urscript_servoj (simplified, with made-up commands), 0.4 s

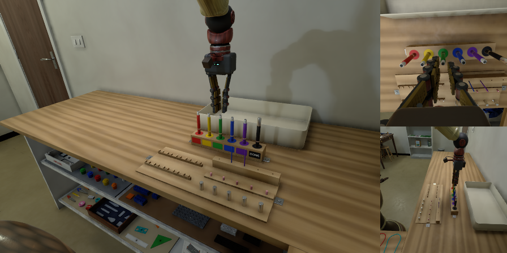R joints 5 49 13 64 0 54 6, 783 -67 167, 1 0 -100, -19 -98 0, 16. Torso joints 293. Base. Camera 100 -235 436, 83 35 -44, 36 -93 -7
servoj([0.0896, 0.8522, 0.2190, 1.1175, -0.0016, 0.9379, 0.1016])
rq_move(224)
set_torso([0.293])
set_base([0.000, 0.000, 0.0000])

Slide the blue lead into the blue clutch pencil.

servoj([0.1504, 0.6967, 0.3028, 1.3108, -0.0007, 0.8194, 0.0405])
